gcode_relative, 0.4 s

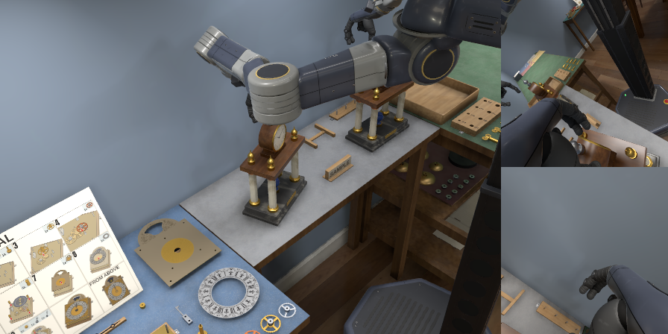R 447 -280 1134, 0 0 -100, 98 -18 0, 56, tips 15 11 125, 24 82 125, 6 82 125, -10 40 66, -22 39 59. L 442 236 1159, 0 0 -100, 61 80 0, 45, tips 15 -17 124, 24 -77 125, 6 -77 125, -10 -40 66, -21 -39 59. Base. Camera -210 1108 1889, 49 -60 -63, -80 -59 -7

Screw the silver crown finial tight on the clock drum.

T1 G91 G1 X0.0 Y0.0 Z0.0 A0.0 B0.0 C0.0 S56.8
T2 G91 G1 X-0.4 Y29.3 Z-0.2 A0.2 B0.1 C16.1 S45.1
